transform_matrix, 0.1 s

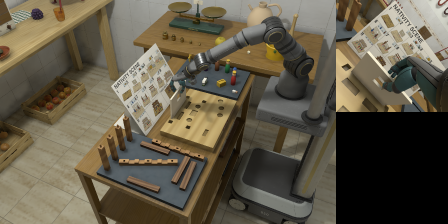R 554 254 157, 5 -1 -100, 100 9 5, 24, tips 13 21 104, 18 58 106, 3 58 105. Base. Camera 35 1281 1052, 37 -65 -67, -89 -45 -5
matrix: -0.087 0.995 0.048 0.554 0.996 0.088 -0.010 0.254 -0.014 0.047 -0.999 0.157; gripper: 0.024; thumb: 0.013 0.021 0.104; index: 0.018 0.058 0.106; middle: 0.003 0.058 0.105
base: 0.000 0.000 0.000

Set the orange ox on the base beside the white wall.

matrix: -0.087 0.995 0.048 0.554 0.996 0.088 -0.010 0.254 -0.014 0.047 -0.999 0.159
